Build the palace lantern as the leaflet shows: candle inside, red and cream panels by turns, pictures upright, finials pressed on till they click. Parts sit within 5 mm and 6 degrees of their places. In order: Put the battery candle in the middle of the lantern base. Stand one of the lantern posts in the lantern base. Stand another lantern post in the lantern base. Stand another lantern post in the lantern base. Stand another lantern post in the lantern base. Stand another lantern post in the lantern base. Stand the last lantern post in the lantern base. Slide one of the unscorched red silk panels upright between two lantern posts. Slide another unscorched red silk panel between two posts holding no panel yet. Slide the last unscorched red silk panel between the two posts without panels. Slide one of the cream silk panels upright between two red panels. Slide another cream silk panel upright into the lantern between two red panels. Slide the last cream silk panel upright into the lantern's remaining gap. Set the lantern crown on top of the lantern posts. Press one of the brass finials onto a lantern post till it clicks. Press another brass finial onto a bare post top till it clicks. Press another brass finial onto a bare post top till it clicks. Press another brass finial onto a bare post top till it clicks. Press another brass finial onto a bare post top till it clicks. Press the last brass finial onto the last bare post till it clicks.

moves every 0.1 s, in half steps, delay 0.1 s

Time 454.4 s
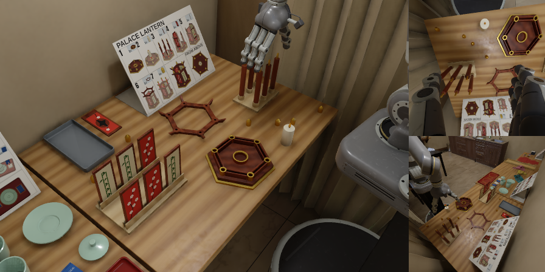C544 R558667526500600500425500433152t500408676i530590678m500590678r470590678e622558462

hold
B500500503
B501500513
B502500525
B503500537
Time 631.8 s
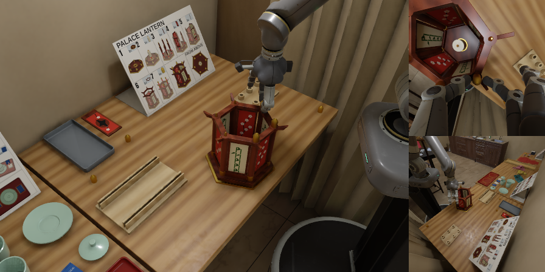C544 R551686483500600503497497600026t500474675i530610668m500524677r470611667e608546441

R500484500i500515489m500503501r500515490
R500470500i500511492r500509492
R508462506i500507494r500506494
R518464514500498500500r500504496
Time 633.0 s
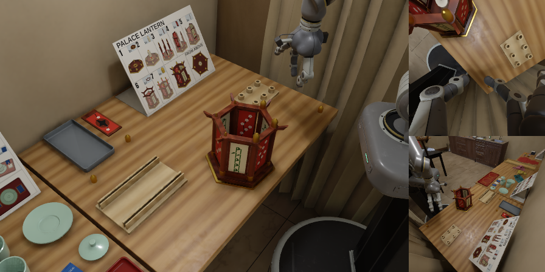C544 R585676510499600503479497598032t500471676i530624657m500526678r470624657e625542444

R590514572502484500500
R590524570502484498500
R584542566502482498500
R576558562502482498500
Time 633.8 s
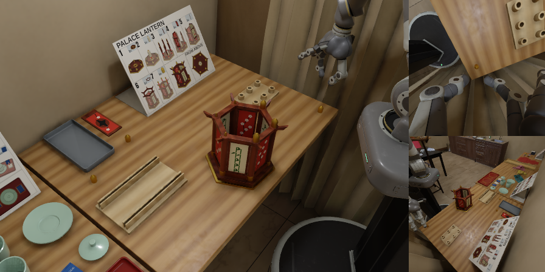C544 R618701535498600503455497589032t500471676i530624657m500527678r470624657e615553474

R518606514504488500500
R510598508504490500500
R504576502502494500500
R498552500502496502500
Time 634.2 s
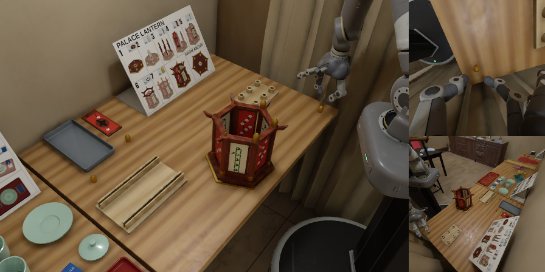C544 R621723538498600503448497586032t500471676i530624657m500527678r470624657e616564492

R496526498
hold
hold
hold
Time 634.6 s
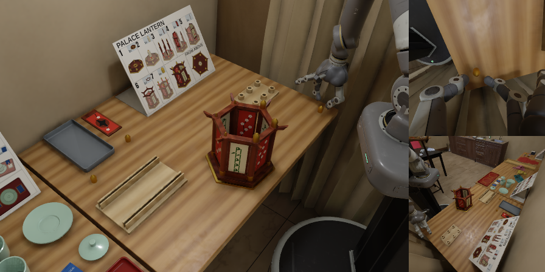C544 R621725537497600504448496585032t500471676i530624657m500527678r470624657e618566494

R498518500
R498534500
R498538500
R498532502t500504500m500495500
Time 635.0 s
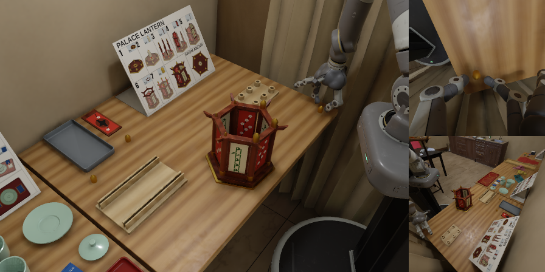C544 R621731538498600503448496585032t500471676i530624657m500527678r470624657e618570499

R498518500t500505500
Rt500505500m500494500
Rt500505500m500494500
Rt500505500m500494500
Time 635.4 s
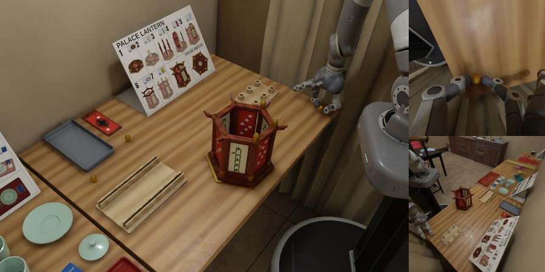C544 R620734538497600504448495585020t500476676i530624657m500520678r470624657e619572500

Rt500505500m500494500
Rt500501500m500498499
Rt500509497i500497503m500485494r500497503
Rt500518492i500493506m500472486r500495504
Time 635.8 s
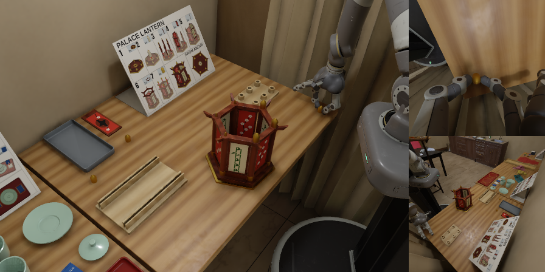C544 R620733538497600504448495585017t500477676i530624657m500518678r470624657e619572500

Rt500524488m500464480r500493506
R500498500t500524489i500492506m500466482r500492506
R500486500t500524489i500492506m500465481r500492506
R500470500t500523490i500492506r500492506
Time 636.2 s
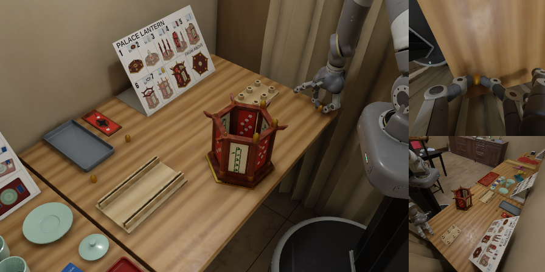C544 R620732538497600504448495585014t500479675i530615665m500516677r470615664e619571500

R500448498i500492505r500492505
R498428496i500492505r500492505
R490406492500502500500i500492505r500492505
R484392486500504498500i500492505r500492505
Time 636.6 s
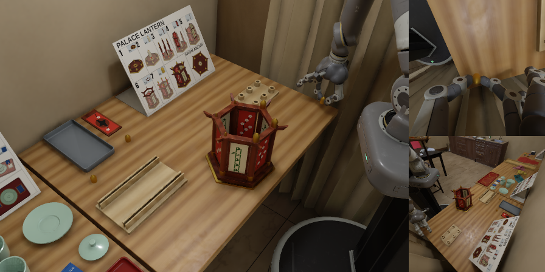C544 R619714536497600505449495586014t500479675i530604672m500516677r470605671e617561487

R474388478498504498500i500492504r500492504
R464394470r500491504
R456400462498504500500
R446408452i500496501m500465482r500496502
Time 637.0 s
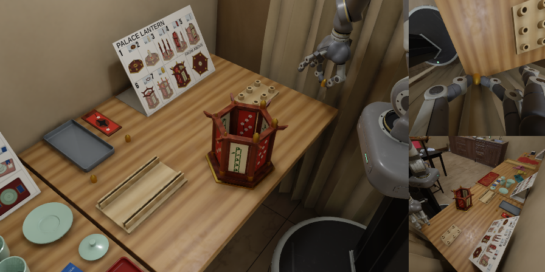C544 R612693530497600505451495587014t500479675i530597675m500516677r470596675e618548464

R436422442498504498500
R426434438498504498500
R420446432498504498500
R418456428498504500500
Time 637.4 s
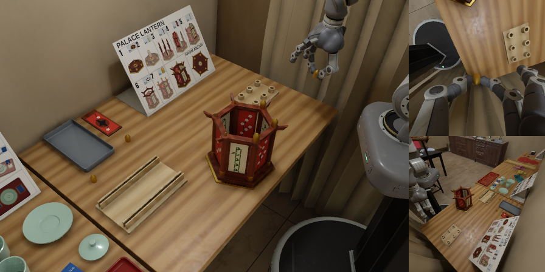C544 R596678517498600505453495588014t500479675i530594676m500516677r470595676e626542446

R414468426498504500500
R412478424498504500500
R410486422498504500500
R410492422498504500500
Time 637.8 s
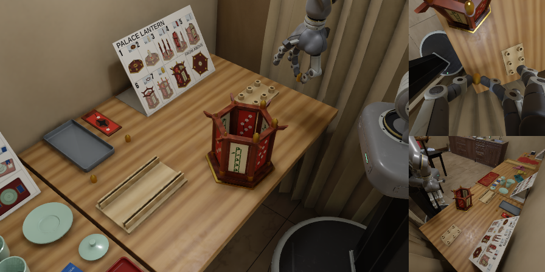C544 R577672500499600505456495590014t500479675i530594676m500516677r470595676e629541439

R410496422
R410500424498504502500
R410502424
R412502422500504502500
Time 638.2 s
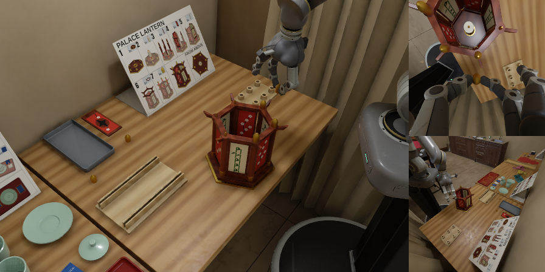C544 R557672483499600504459496591014t500479675i530594676m500516677r470595676e624542438

R412502422
R412506424498502502500
R412508424498502502500
R412510424498502502500
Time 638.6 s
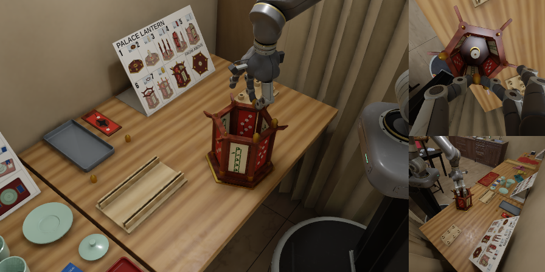C544 R537673465499600504461495592014t500479675i530594676m500516677r470595676e612544437

R416516428500502502500
R426520436500502502500
R448526456
R472528476
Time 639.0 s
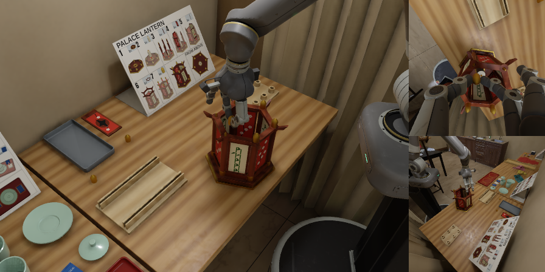C544 R521679451499600505463495593014t500479675i530594676m500516677r470595676e599548435

R490518492
hold
hold
hold
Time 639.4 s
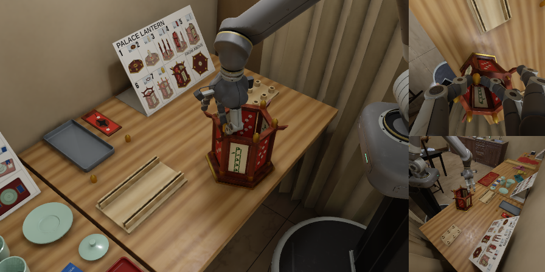C544 R520680450498600504463495593014t500479675i530594676m500516677r470595676e597549435

hold
R500502500498502498500
R500506500496502498500
R500510502498500498500
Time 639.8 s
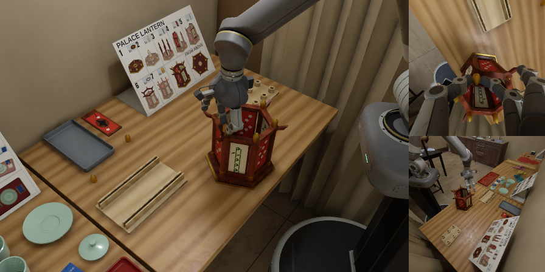C544 R520681450499600503463497593014t500479675i530594676m500516677r470595676e597550435

R500510502
R500510500
R500510500
R500512500
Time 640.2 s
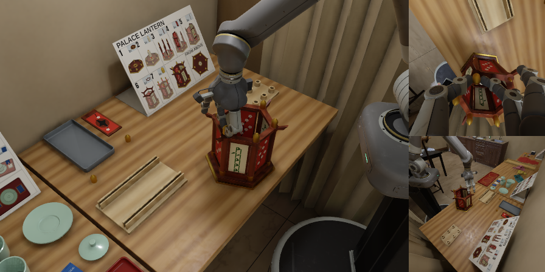C544 R520684451500600503463497593014t500479675i530594676m500516677r470595676e595550435

R500512500
R502510500
R502510500
R502512500
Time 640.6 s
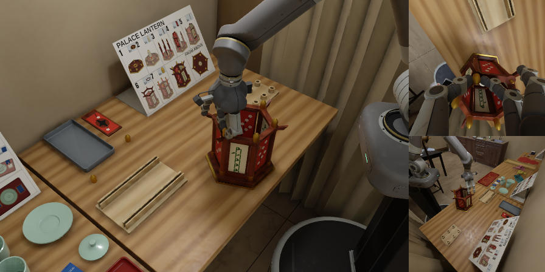C544 R520685450499600503463497593014t500479675i530594676m500516677r470595676e594551436

R500516500
R500520500
R502522500
R502518500
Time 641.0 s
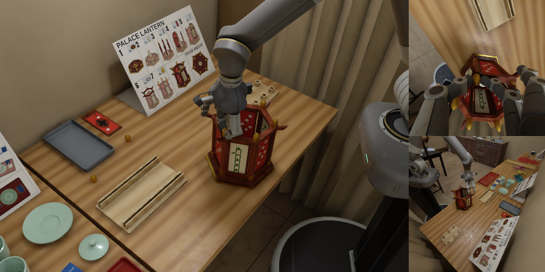C544 R520687450499600503463497593012t500480675i530594676m500515677r470595676e593551436

R502510500
R502500500
R500498500
hold
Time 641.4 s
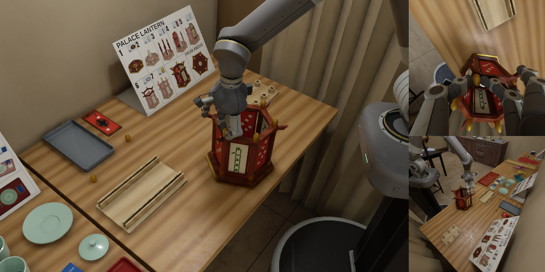C544 R520686450500600503463497593012t500480675i530594676m500515677r470595676e593551436

hold
Rt500521491m500467483
Rt500510496m500483493
Rt500500499m500500501
Rt500499500m500501500
Rt500498500m500503500
Rt500497500m500503500
Rt500495500i500510495m500507500r500510495
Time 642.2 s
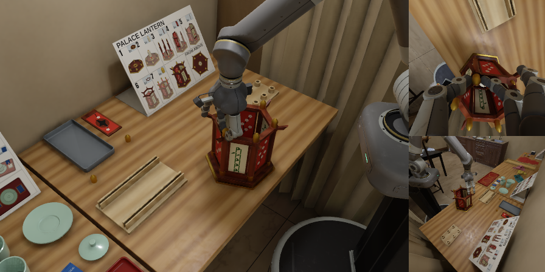C544 R520686450499600503463497593019t500476675i530594676m500519677r470595676e593551436

Rt500494500i500516491m500507500r500517491
Rt500497501i500522488r500517491
Ri500516490m500503501r500516489
Rt500498501i500512492m500502501r500514489
